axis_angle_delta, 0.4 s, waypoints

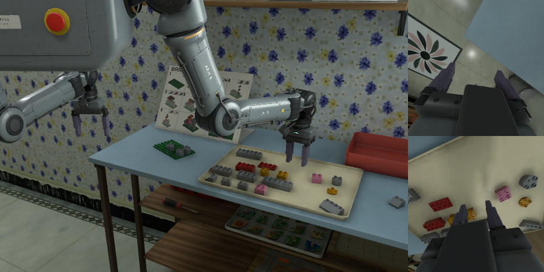R 383 -598 64, 0 0 -100, -54 -84 0, 44. L 446 126 131, 0 0 -100, 0 -100 0, 94. Base. Camera -779 -378 626, 92 7 -38, 8 -100 -1

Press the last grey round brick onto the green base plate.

right position: -5.0 -12.3 -1.1; rotation: -0.02 -0.02 1.00 3.5
left position: 0.0 0.0 0.0
base: 0.0 0.0 0.0
